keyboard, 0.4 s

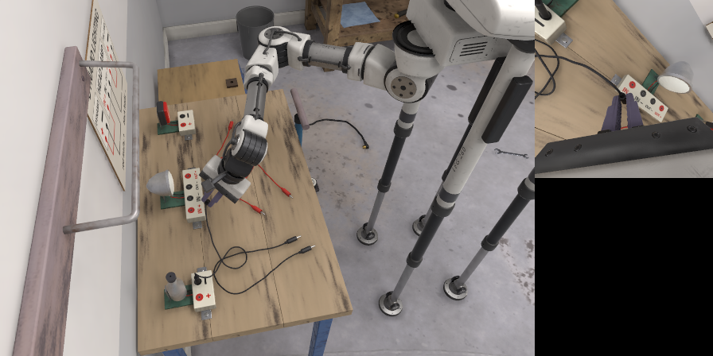R -170 898 631, -51 86 -1, -77 -45 45, 11. Camera 992, -2 79 61, 100 2 0

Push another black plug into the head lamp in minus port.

> a15 r5 w36 k20 e19 j6 x11
